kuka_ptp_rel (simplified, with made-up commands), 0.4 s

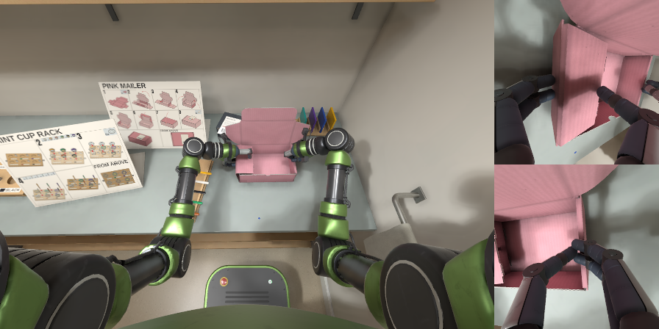R joints 10 10 104 51 -98 88, 580 -193 91, 34 14 -93, 2 -99 -14, 0, tips 0 -7 144, 12 1 146, -12 1 144. L joints -4 10 90 69 -78 93, 585 19 65, 25 -50 -83, 2 -86 52, 58, tips 0 38 136, 12 -37 137, -12 -38 137. Torso joints 629. Base. Head 0 58. Camera 102 0 800, 53 0 -85, 0 -100 0

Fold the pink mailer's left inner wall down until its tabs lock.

R: GRIP(0.6)
R: SET_middle({middle_x 0.0, middle_y -1.2, middle_z -0.6})
L: PTP_REL {A1 -2.25, A2 -0.31, A3 1.35, A4 -5.72, A5 2.00, A6 0.95}
L: GRIP(45.4)
L: SET_thumb({thumb_x 0.0, thumb_y -10.1, thumb_z -6.7})
L: SET_index({index_x 0.0, index_y 9.7, index_z -7.3})
